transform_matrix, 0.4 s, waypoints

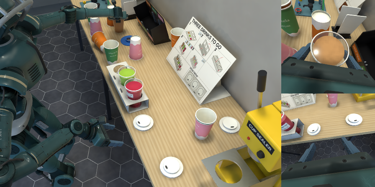R 434 -282 974, 74 21 -64, 28 -96 1, 85. L 541 713 948, 7 78 -62, 100 -8 1, 102. Base. Camera 432 -986 1927, 11 70 -71, 99 -15 0
right matrix: 0.611 0.282 0.739 0.434 0.186 -0.959 0.213 -0.282 0.769 0.008 -0.639 0.974; gripper: 0.085
left matrix: 0.039 0.997 0.067 0.541 0.620 -0.077 0.781 0.713 0.783 0.011 -0.621 0.948; gripper: 0.102
base: 0.000 0.000 0.000

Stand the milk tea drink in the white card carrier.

right matrix: 0.611 0.283 0.739 0.434 0.186 -0.959 0.213 -0.282 0.769 0.007 -0.639 0.974
left matrix: 0.035 0.997 0.069 0.541 0.618 -0.076 0.782 0.716 0.785 0.015 -0.619 0.946; gripper: 0.077
